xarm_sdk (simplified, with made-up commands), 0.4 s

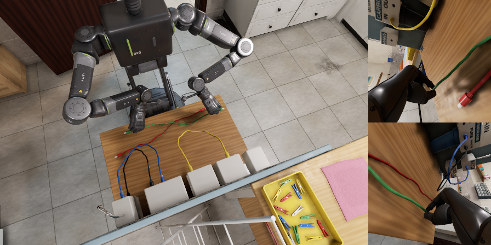R 350 -181 56, -6 -51 -86, 99 -15 2, 0, tips 15 39 125, 16 55 126, 7 43 67, -10 40 60, -21 40 54. L 399 278 56, 1 52 -85, -100 -2 -2, 0, tips 17 -36 125, 21 -53 126, 6 -45 63, -10 -41 57, -22 -41 51. Base. Camera 777 -79 1048, -35 15 -93, 35 94 2
right.set_servo_cartesian([349.6, -180.8, 55.9, 178.4, 31.0, 80.3])
right.set_gripper_position(0)
right.move_thumb(15.2, 38.6, 125.1)
right.move_index(16.0, 54.8, 126.5)
right.move_middle(6.7, 43.3, 67.2)
right.move_ring(-10.0, 40.2, 59.8)
right.move_little(-21.3, 39.7, 54.0)
left.set_servo_cartesian([399.1, 277.8, 56.4, -178.3, 31.2, -88.2])
left.set_gripper_position(0)
left.move_thumb(17.1, -36.4, 125.1)
left.move_index(20.7, -53.2, 126.5)
left.move_middle(6.4, -44.9, 63.1)
left.move_ring(-10.1, -41.4, 56.7)
left.move_little(-21.6, -41.2, 51.4)
base.move(0.0, 0.0, 0.0)

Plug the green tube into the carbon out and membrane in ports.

right.set_servo_cartesian([360.8, -176.4, 77.8, 180.7, 28.8, 85.9])
right.move_thumb(20.7, 79.6, 101.6)
right.move_index(25.5, 12.3, 100.0)
right.move_middle(6.7, 44.3, 63.2)
right.move_ring(-9.9, 41.3, 57.1)
right.move_little(-21.3, 40.7, 52.0)
left.set_servo_cartesian([403.1, 272.3, 77.7, -172.6, 29.8, -92.0])
left.set_gripper_position(4)
left.move_thumb(17.1, -57.9, 117.1)
left.move_index(20.7, -30.7, 116.5)
left.move_middle(6.5, -45.1, 63.1)
left.move_ring(-10.3, -42.6, 55.9)
left.move_little(-21.4, -41.5, 51.1)
base.move(-0.1, 0.1, 0.0)
